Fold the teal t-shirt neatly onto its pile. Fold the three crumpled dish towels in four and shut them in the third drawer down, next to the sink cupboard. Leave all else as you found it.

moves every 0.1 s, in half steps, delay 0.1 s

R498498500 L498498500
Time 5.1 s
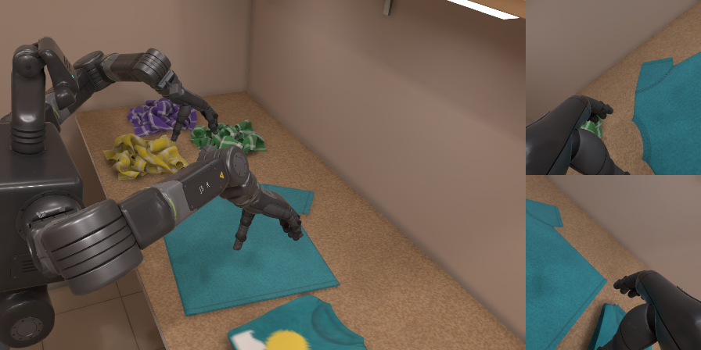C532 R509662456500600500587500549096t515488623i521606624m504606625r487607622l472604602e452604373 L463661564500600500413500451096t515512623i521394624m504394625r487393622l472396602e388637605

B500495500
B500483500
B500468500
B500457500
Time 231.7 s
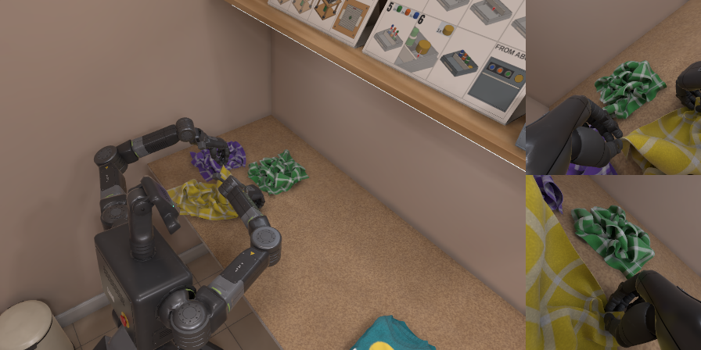C542 R479809549497600507570496572002t517543621i521559623m504562624r488560621l472562609e495758454 L451779581510599495413506452000t515457623i521443626m504443625r487448621l472447609e352753554

Ri500496499m500498500r500499500l500499500
hold
Rt500505499r500499500l500499500
R498500496i500495499m500498500l500499500
Rt500506498r500499500l500499500
Ri500494498m500497499r500499500l500499500
Rt500506498m500496499r500499500l500499500
Rr500499500l500499500
hold
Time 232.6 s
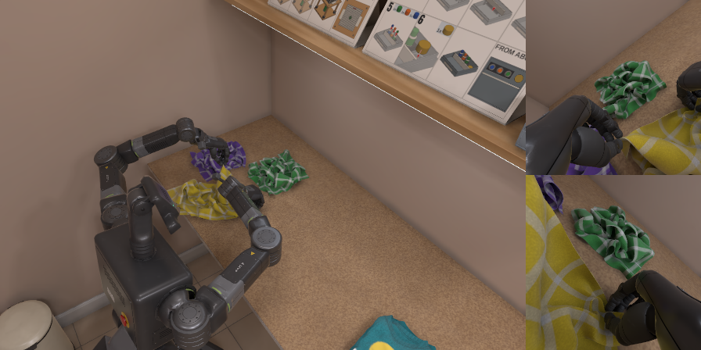C542 R479809549498600508570496572000t517544621i521559624m504560624r488557622l472559609e496758454 L451779581510599495413506452000t515457623i521443626m504443625r487448621l472447609e352753554

Ri500493498
Rt500507497r500499500
Rl500499500
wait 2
R499484494
R499466490
R501448488
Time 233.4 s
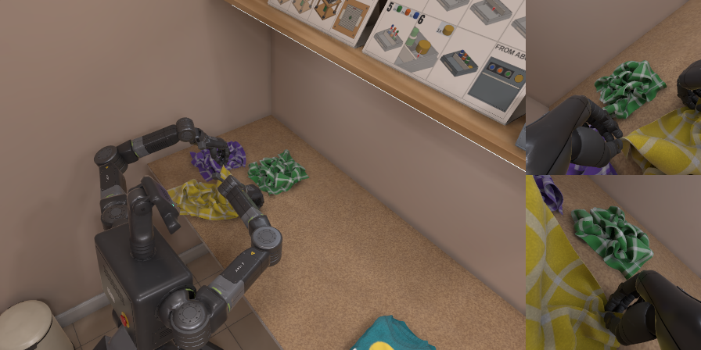C542 R479807549498600508570496572000t517544621i521559625m504559624r488556622l472558609e496758454 L451779581510599494413506452000t515457623i521443626m504443625r487448621l472447609e352753554

R501444488m500497499
R503448488
R501456490
R501474492
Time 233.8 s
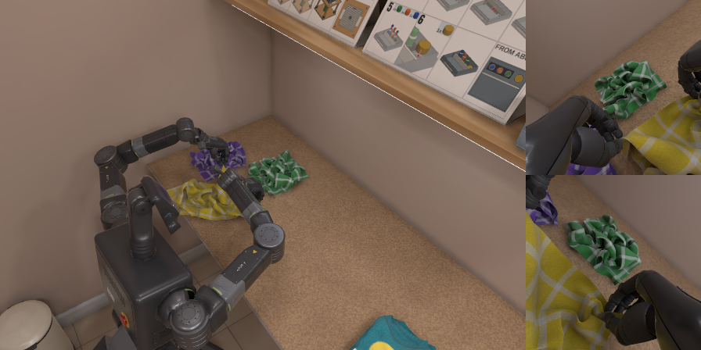C542 R479797547498600508570496572000t517544621i521559625m504559624r488556622l472558609e498752453 L451779581510599495413506452000t515457623i521443626m504443625r487448621l472447609e352753554

hold
hold
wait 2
R498494498 L498492498
R499474494e498480502 L492474497502498500500
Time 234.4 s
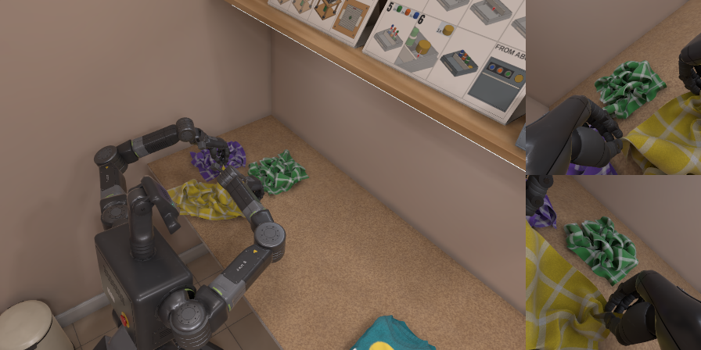C542 R479794546498600508570496572000t517544621i521559625m504559624r488556622l472558609e498751452 L451779581510599495413506452000t515457623i521443626m504443625r487448621l472447609e352753554

R497452488500502498500 L488456497506496501500
R498440484498502496500e496456498 L486444495508496503500
R498438482498502496500e494444495 L487444493506496503500
R502434482500504496500e494448495 L489442491506496503500
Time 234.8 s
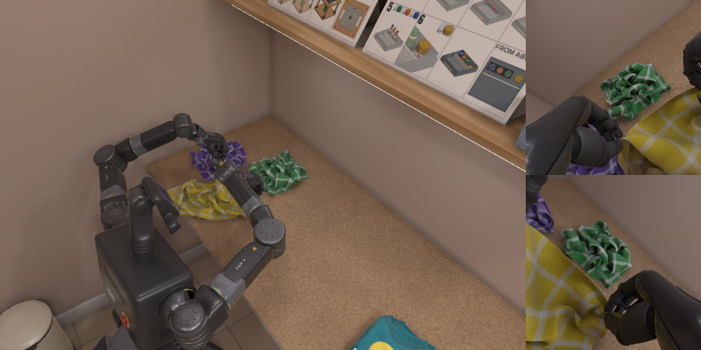C542 R479786545499600507570496571000t517544621i521559625m504559624r488556622l472558609e498745452 L449771581509600498414507450000t515457623i521443626m504443625r487448621l472447609e352752554

R502436482500504496500e494458495 L489442491506494503500
R500432482498502496500e493454491 L491438491506494503500
R500428478498502496500e489440489 L493434491508496501500
R500424476498502496500e489440485 L493430487506498499500
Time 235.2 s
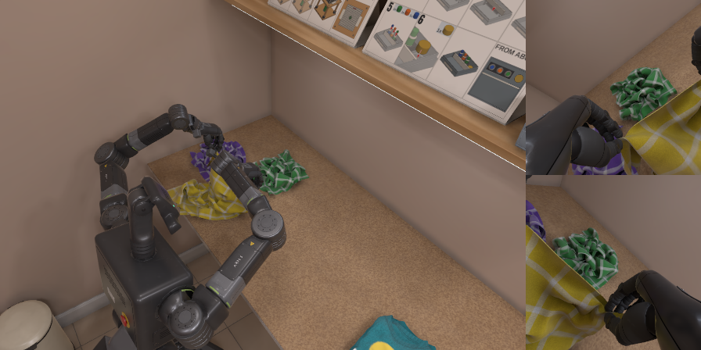C542 R479772541502600507572494569000t517544621i521559625m504559624r488556622l472558609e498734450 L447759580508600502416508447000t515457623i521444626m504443625r487448621l472447609e354749554

R503422474498502496500e486438483 L493426485504498498500
R505416472500504496500e484434478 L496418482504500496500t501496499
R507412473503502494500e488446479 L500416476502500496500
R507404469503500494500e487440471 L505410470503500494500m500501500r500501500
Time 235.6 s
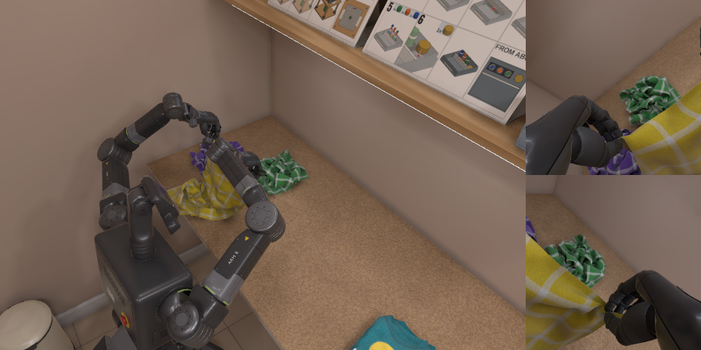C542 R480755536506600506573492568000t517544621i521559625m504559624r488556622l472558609e495720445 L446743577509599506417511446000t515457623i521444626m504443625r487448621l472447609e358744555

R507400465505500494500e483434464 L509408467505500494500i500504499
R510396461505502494500e484438460 L512408463505500494500
R510394459505500494500e480438458 L516410459505500494500l500501500
R514396457507500495500e482444456 L520418458505500494500t501496499i499505499
